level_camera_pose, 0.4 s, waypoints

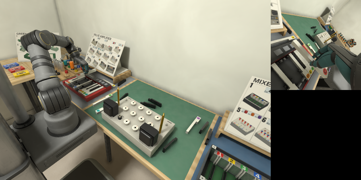R -335 447 873, 1 100 1, 86 0 -51, 7, tips 13 31 106, 19 51 107, 2 49 106. Base. Camera 610, 3 56 83, 100 -5 0
R416612468501600501586500449007t500500500i500500500m500500500 B500500500

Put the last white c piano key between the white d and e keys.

R411633468500600501581500442000t500521492i499491496m502489494
